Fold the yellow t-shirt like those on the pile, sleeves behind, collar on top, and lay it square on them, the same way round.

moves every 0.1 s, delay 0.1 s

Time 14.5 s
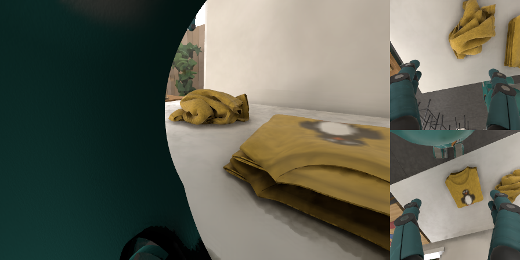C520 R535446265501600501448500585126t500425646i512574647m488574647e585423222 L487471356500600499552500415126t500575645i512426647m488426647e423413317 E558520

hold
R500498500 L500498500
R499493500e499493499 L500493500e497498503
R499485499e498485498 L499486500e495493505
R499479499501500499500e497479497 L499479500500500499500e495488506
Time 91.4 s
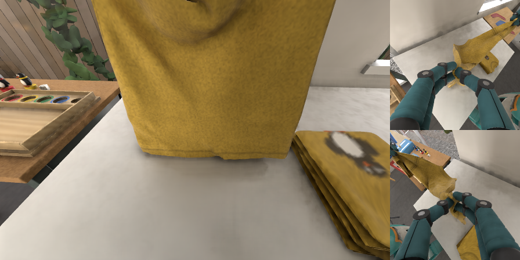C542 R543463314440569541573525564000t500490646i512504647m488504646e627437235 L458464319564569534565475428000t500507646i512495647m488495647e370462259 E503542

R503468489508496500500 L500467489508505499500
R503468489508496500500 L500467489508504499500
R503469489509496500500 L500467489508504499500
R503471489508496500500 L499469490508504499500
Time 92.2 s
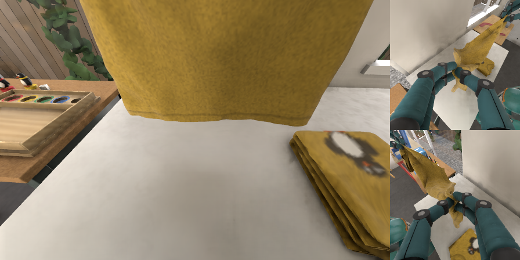C542 R546438305436559549565509575000t500490646i512504647m488504646e629434225 L457438310570558541556491418000t500507646i512495647m488495647e370454257 E503542

hold
hold
hold
hold
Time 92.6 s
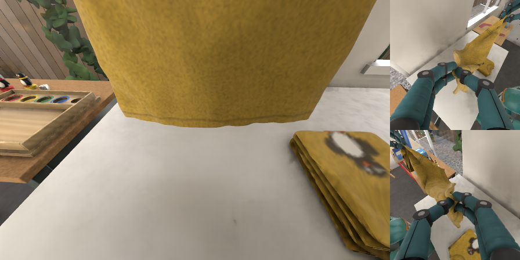C542 R545438305436559549565509575000t500490646i512504647m488504646e629434225 L457437310570558541556491418000t500507646i512495647m488495647e370454257 E503542

hold
hold
hold
hold
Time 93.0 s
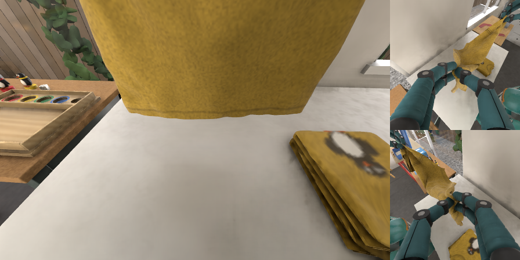C542 R546438305436559549565509575000t500490646i512504647m488504646e629434225 L457437310570558541556491418000t500507646i512495647m488495647e370454257 E503542

hold
hold
hold
hold
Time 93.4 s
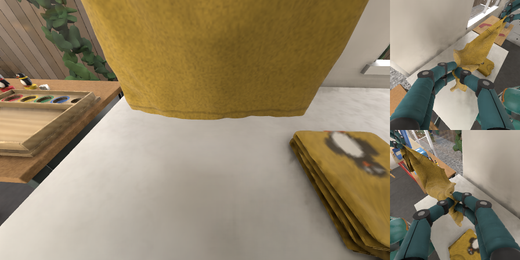C542 R546438305436559549565509575000t500490646i512504647m488504646e629434225 L457437310570558541556491418000t500507646i512495647m488495647e370454257 E503542

hold
hold
hold
hold
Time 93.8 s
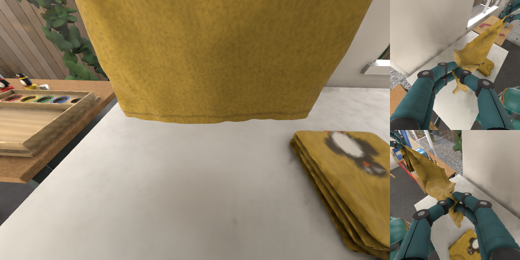C542 R545438305436559549565509575000t500490646i512504647m488504646e629434225 L457437310570558541556491418000t500507646i512495647m488495647e370454257 E503542

hold
hold
hold
hold
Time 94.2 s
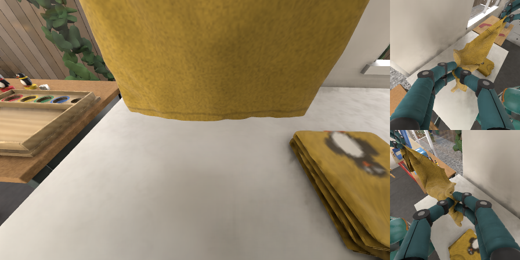C542 R545438305436559549565509575000t500490646i512504647m488504646e629434225 L457437310570558541556491418000t500507646i512495647m488495647e370454257 E503542

hold
hold
hold
hold
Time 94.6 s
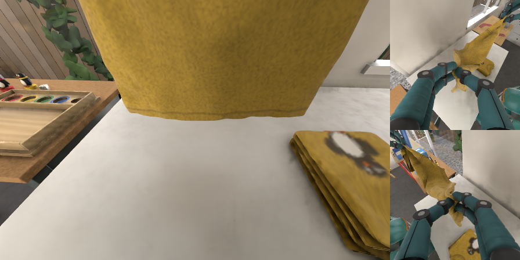C542 R545438305436559549565509575000t500490646i512504647m488504646e629434225 L457437310570558541556491418000t500507646i512495647m488495647e370454257 E503542

hold
hold
hold
R502500500 L498501500
R505501499 L495502499
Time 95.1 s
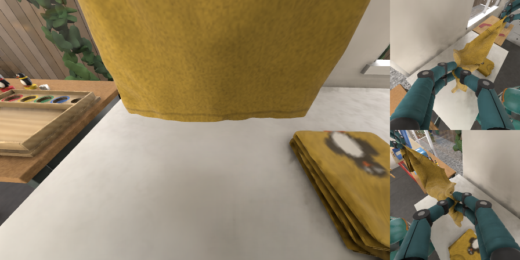C542 R546438305436559549565509575000t500490646i512504647m488504646e629434225 L457438310570558541556491418000t500507646i512495647m488495647e370454257 E503542

R508503498501500500500 L493503498
R510504497 L491504498
R511504497 L490505498500501501500
R511504497 L490505498
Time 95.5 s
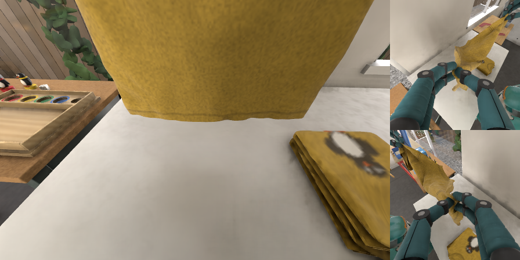C542 R550440304436559549565508575000t500490646i512504647m488504646e630434221 L453439310570559541556491417000t500507646i512495647m488495647e368455254 E503542

R510504498 L490505499
R510504498 L490504499
R511504497 L490504498
R511504497 L491504498
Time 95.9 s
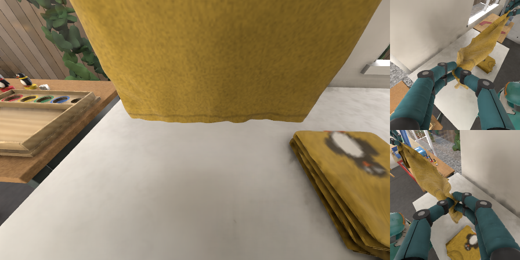C542 R554441303436559549565508575000t500490646i512504647m488504646e631435216 L449441309570559540555491417000t500507646i512495647m488495647e365457250 E503542

R509503498 L492504498
R506502499 L494503499
R503501499
hold
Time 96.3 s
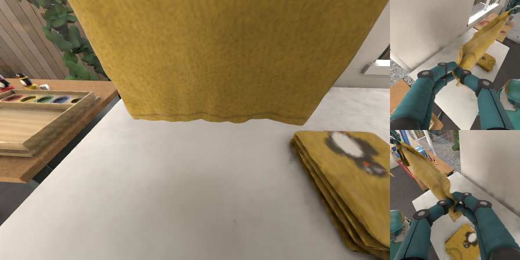C542 R557442302436559549565508575000t500490646i512504647m488504646e631435214 L447442308570559541555491417000t500507646i512495647m488495647e364458248 E503542

L500500500
hold
hold
hold
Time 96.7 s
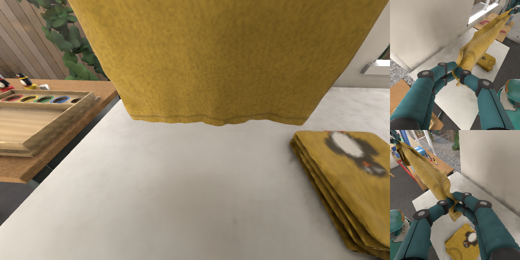C542 R557442302436559549565508575000t500490646i512504647m488504646e631435213 L447443308570559541555491417000t500507646i512495647m488495647e364457248 E503542

B498500500
R500500500500500501500 B490503500
B475508499
B462513499
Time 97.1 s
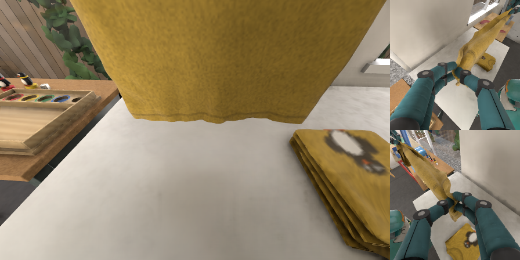C542 R557443302435558549565510575000t500490646i512503647m488504646e631434212 L447443309570559540555491417000t500507646i512495647m488495647e363457246 E503542

B455515499
B458514499
B468511499
B485505499
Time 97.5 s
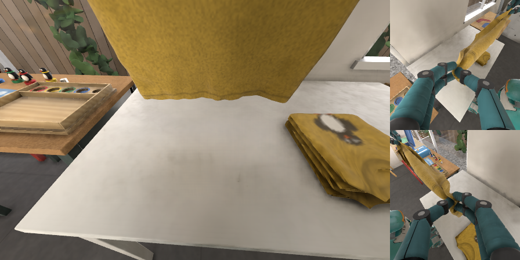C542 R557442302435558550565508575000t500490646i512503647m488504646e632435214 L446442308570558541555491417000t500507646i512495647m488495647e364458249 E503542

hold
hold
hold
hold
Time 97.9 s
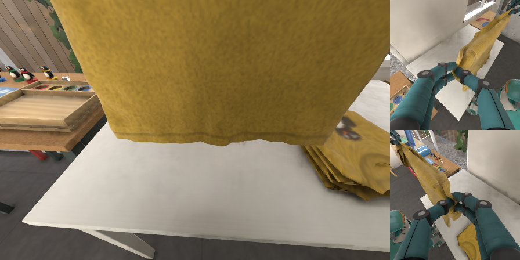C542 R557443302435558549565509575000t500490646i512503647m488504646e631435212 L447443309570559540555491417000t500507646i512495647m488495647e364457247 E503542

hold
hold
hold
hold
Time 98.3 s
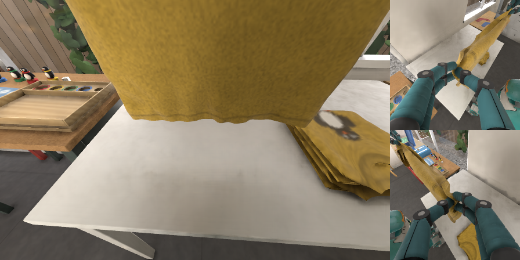C542 R557443302435558549565509575000t500490646i512503647m488504646e631435213 L447443308570559540555491417000t500507646i512495647m488495647e364457248 E503542

hold
hold
R500500500 L500500500
hold
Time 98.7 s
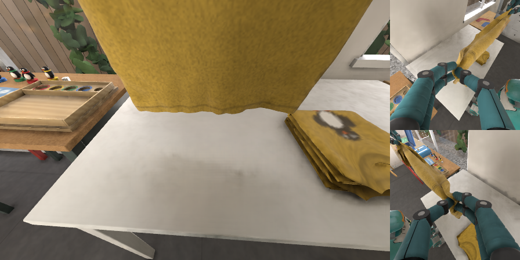C542 R557442302435558549565509575000t500490646i512503647m488504646e631435213 L447442308570559541555491417000t500507646i512495647m488495647e364458248 E503542

hold
hold
hold
hold
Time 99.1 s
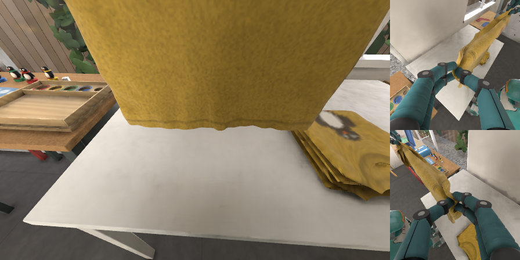C542 R557443302435558549565509575000t500490646i512503647m488504646e631435213 L447443308570559540555491417000t500507646i512495647m488495647e364458248 E503542

hold
hold
hold
hold
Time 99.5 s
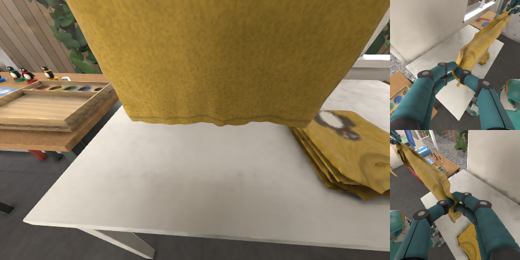C542 R557443302435558549565509575000t500490646i512503647m488504646e631435213 L447443309570559540555491417000t500507646i512495647m488495647e364458248 E503542

hold
hold
hold
hold
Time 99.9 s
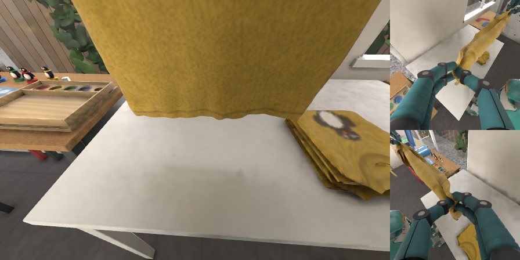C542 R557443302435558549565509575000t500490646i512503647m488504646e631435213 L447443309570559540555491417000t500507646i512495647m488495647e364458248 E503542

hold
hold
hold
hold
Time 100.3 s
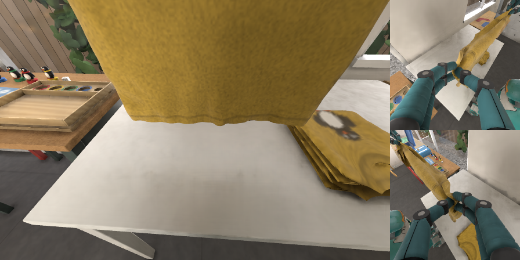C542 R557443302435558549565509575000t500490646i512503647m488504646e631435213 L447443309570559540555491417000t500507646i512495647m488495647e364458248 E503542

hold
hold
hold
hold
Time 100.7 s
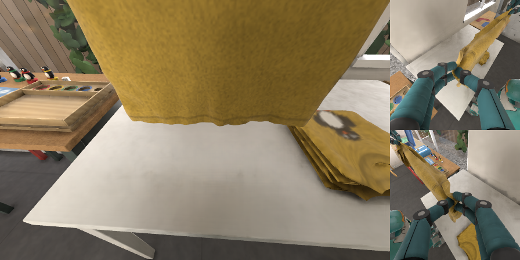C542 R557443302435558549565509575000t500490646i512503647m488504646e631435213 L447443309570559540555491417000t500507646i512495647m488495647e364458248 E503542

hold
hold
hold
hold
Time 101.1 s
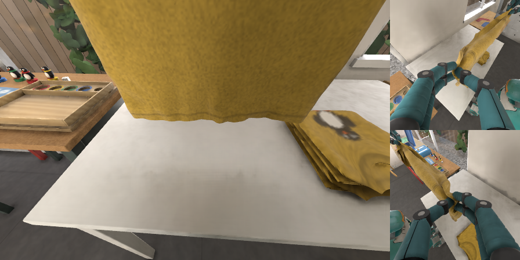C542 R557443302435558549565509575000t500490646i512503647m488504646e631435213 L447443309570559540555491417000t500507646i512495647m488495647e364458248 E503542

hold
hold
hold
hold
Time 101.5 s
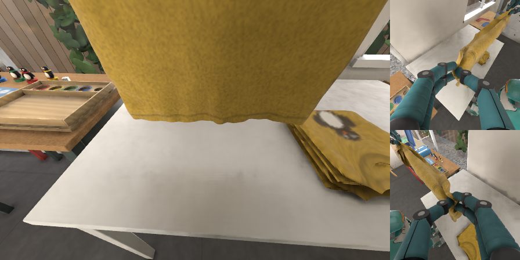C542 R557443302435558549565509575000t500490646i512503647m488504646e631435213 L447443309570559540555491417000t500507646i512495647m488495647e364458248 E503542

hold
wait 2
R499500495499499500500 L498500495499501500500
R497501489498498500500 L497501489498501500500
R495502483497498501500 L495503483497502500500
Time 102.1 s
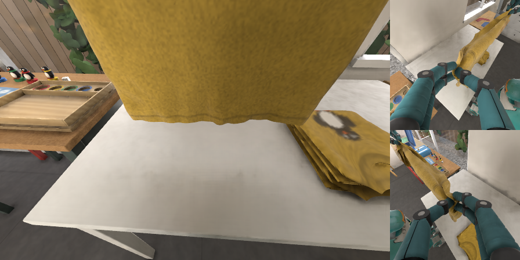C542 R557443301435559548565510576000t500490646i512503647m488504646e631435212 L446443307570559539555490417000t500507646i512495647m488495647e363458246 E503542

R494504479496497501500 L494505479496503500500
R494506478495496501500 L494506477495503499500
R495508478494496501500 L494507477495503499500
R496509478494496501500 L495509478494504500500
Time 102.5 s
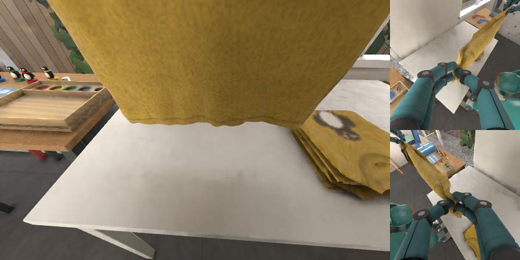C542 R554445292432560541561515578000t500490646i512503647m488504646e631434207 L444445298572560533552485416000t500507646i512495647m488495647e361461241 E503542

R496509478495496501500 L495510478494504500500
R496510479495496501500 L496511478495504500500
R496512479495496501500 L496513479495504500500
R497514480495496500500 L497514480495503500500
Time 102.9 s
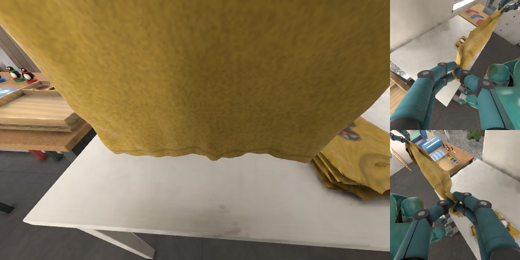C542 R552449282429562533556522580000t500490646i512503647m488504646e631434201 L442449288574562525547478415000t500507646i512495647m488495647e360467238 E503542

R499514481496496500500 L498515480495503501500
R500516481496497500500 L499516481496504501500
R499518482496497500500 L500517483496504501500
R499520487495497499500 L500520487495503501500
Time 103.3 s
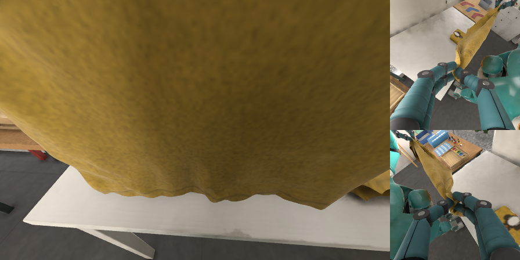C542 R552456273427564525552527581000t500490646i512503647m488503646e630433194 L441456280575564517543473414000t500507646i512495647m488495647e360474236 E503542

R500521492495497499500 L500522492495503501500
R501523500496499499500 L500523501497501502500
R501522508498501498500 L500523508498499503500
R501522512498502497500 L501521512498498503500e499502497
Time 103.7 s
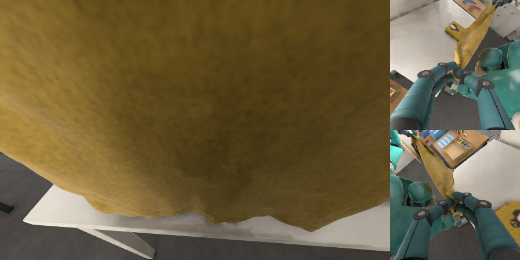C542 R552466271428566520551531580000t500490646i512503647m488503646e630433196 L441466277574567512542469415000t500507646i512495647m488495647e360480235 E503542

R501520515498503497500 L501519515498497503500
R501517518498503497500 L501517518499497503500
R501515519499503497500 L501515520500497502500
R501515520499503497500 L501514521500497502500
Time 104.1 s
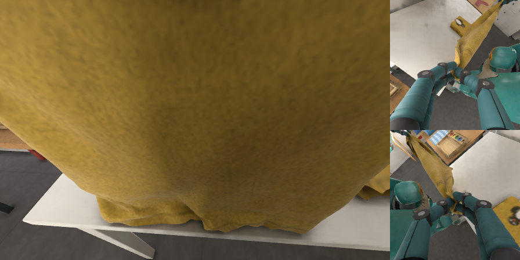C542 R552474278431570520555532577000t500490646i512503647m488503646e632435204 L441474284570570513546469417000t500507646i512495647m488495647e360480236 E503542

R501515520499503498500 L501514520499497503500
R501515520500503498500 L501515520499496503500
R501515519500504497500 L500515519500496502500
R501516518499504497500 L500516518500496502500
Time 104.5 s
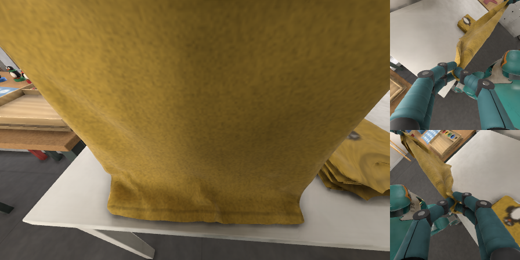C542 R552480287435572523559530575000t500490646i512503647m488503646e632438213 L442480293567573515552470420000t500507646i512495647m488495647e361479238 E503542

R501517518499504498500 L501516519499496502500
R501518518499504498500 L501516519499496502500
R501517519499504498500 L501517518499497502500
R501517518499504498500e499505516 L501517518499496502500
